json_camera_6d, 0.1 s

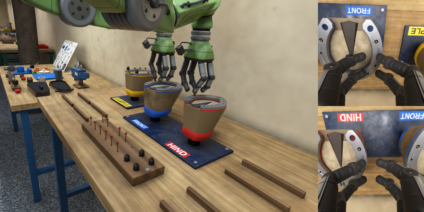R 119 -60 730, -4 94 33, -60 -29 74, 17, tips 18 -16 145, 18 17 147, -18 17 146, -18 -16 146. L 10 -114 868, -6 94 34, -60 -31 74, 17, tips 18 16 145, 18 -17 146, -18 -17 146, -18 16 146. Base. Camera 346, 6 -94 -33
{"right": {"position": [0.119, -0.060, 0.730], "rotation": [-0.799, 0.167, -0.578, -0.600, -0.291, 0.745], "gripper": 0.017, "thumb": [0.018, -0.016, 0.145], "index": [0.018, 0.017, 0.147], "middle": [-0.018, 0.017, 0.146], "ring": [-0.018, -0.016, 0.146]}, "left": {"position": [0.010, -0.114, 0.868], "rotation": [-0.800, 0.163, -0.578, -0.598, -0.309, 0.740], "gripper": 0.017, "thumb": [0.018, 0.016, 0.145], "index": [0.018, -0.017, 0.146], "middle": [-0.018, -0.017, 0.146], "ring": [-0.018, 0.016, 0.146]}, "base": [0.000, 0.000, 0.000]}

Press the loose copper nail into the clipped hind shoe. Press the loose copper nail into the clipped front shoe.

{"right": {"position": [0.119, -0.060, 0.729], "rotation": [-0.798, 0.156, -0.582, -0.600, -0.299, 0.742], "gripper": 0.019, "thumb": [0.019, -0.017, 0.146], "index": [0.018, 0.018, 0.146], "middle": [-0.018, 0.016, 0.146], "ring": [-0.018, -0.017, 0.146]}, "left": {"position": [0.011, -0.114, 0.866], "rotation": [-0.798, 0.155, -0.582, -0.600, -0.297, 0.743], "gripper": 0.018, "thumb": [0.018, 0.017, 0.146], "index": [0.018, -0.017, 0.147], "middle": [-0.018, -0.017, 0.146], "ring": [-0.018, 0.016, 0.146]}, "base": [0.000, 0.000, 0.000]}
